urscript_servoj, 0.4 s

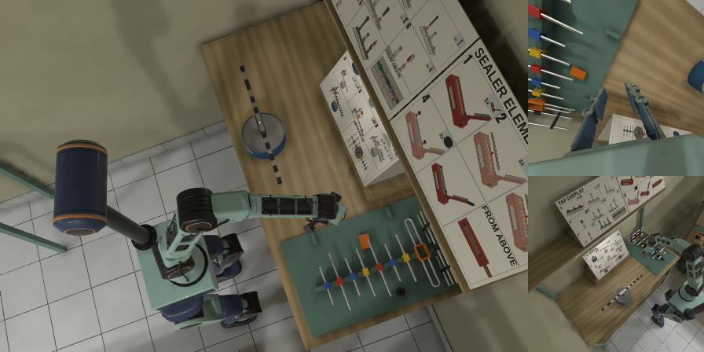R joints -5 21 -14 104 21 49 -60, 545 -10 197, 18 16 -97, -63 78 1, 42. Torso joints 386. Base. Camera 370 -372 1782, 0 33 -94, 94 -32 -11
servoj([-0.0906, 0.3662, -0.2530, 1.8072, 0.3657, 0.8510, -1.0444])
rq_move(177)
set_torso([0.386])
set_base([0.000, 0.000, 0.0000])

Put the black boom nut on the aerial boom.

servoj([0.0472, 0.4714, -0.2996, 1.7121, 0.4208, 0.8271, -1.0297])
set_base([0.000, 0.000, 0.0001])
